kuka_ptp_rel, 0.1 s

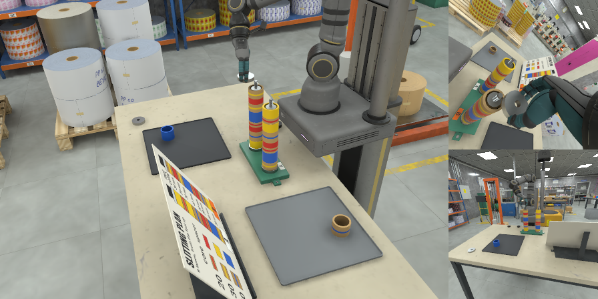R joints 33 -14 2 125 38 78 -109, 325 -39 1085, 0 0 -100, 40 92 0, 42, tips 12 10 105, 18 66 105, 3 64 105. Torso joints 571. Base. Camera 763 1042 1646, -25 -77 -59, -94 35 -5

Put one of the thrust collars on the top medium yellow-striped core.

PTP_REL {A1 0.05, A2 -2.48, A3 -0.24, A4 2.43, A5 -0.05, A6 0.20, A7 -0.21}
GRIP(27.5)
